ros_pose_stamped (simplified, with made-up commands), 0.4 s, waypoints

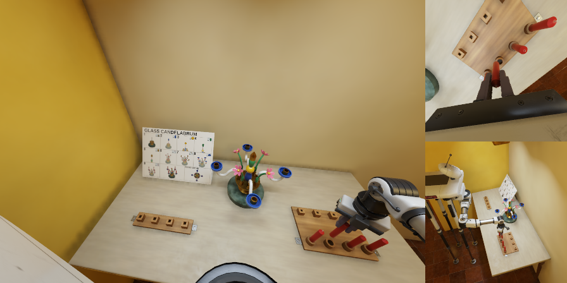R 621 -323 934, 1 -2 -100, -36 -93 2, 17. Base. Camera 250 32 1484, 73 29 -62, 37 -93 0
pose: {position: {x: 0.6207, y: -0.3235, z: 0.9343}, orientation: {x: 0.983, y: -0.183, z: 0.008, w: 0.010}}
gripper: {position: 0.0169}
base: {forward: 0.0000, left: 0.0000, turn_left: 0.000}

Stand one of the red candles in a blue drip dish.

pose: {position: {x: 0.7206, y: -0.2284, z: 1.0259}, orientation: {x: 0.980, y: -0.182, z: 0.049, w: 0.056}}
gripper: {position: 0.0002}
